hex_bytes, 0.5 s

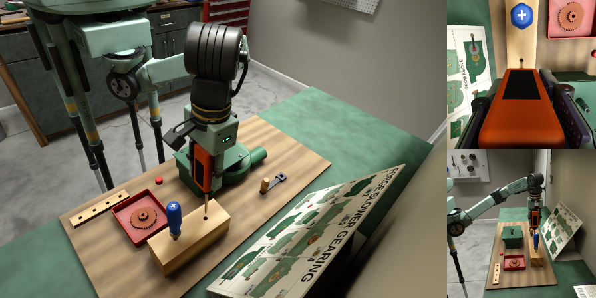R -2 380 337, 0 100 -1, -65 0 76, 41. Camera 623, 5 68 73, 100 -8 0

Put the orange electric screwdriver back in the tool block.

7FC7ED9EE7EB80D803BBD
